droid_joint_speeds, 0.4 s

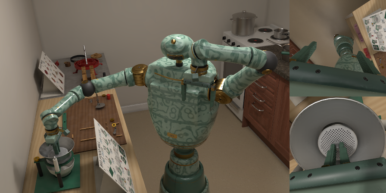R joints 81 55 -81 59 -127 101 -144, 536 -487 158, 0 0 -100, 89 46 0, 11. L joints 163 43 -120 102 -87 125 -173, 356 233 545, 7 0 -100, 0 -100 0, 110. Torso joints 386. Base. Camera 1394 670 1168, -73 -49 -47, -53 85 -6

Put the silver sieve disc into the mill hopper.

[-0.06, -0.02, 0.01, -0.02, 0.01, -0.07, 0.03, 1.00, 0.00, 0.00, 0.00, 0.00, 0.00, 0.00, 0.00, 0.00, 0.000, 0.000, 0.000, 0.000]
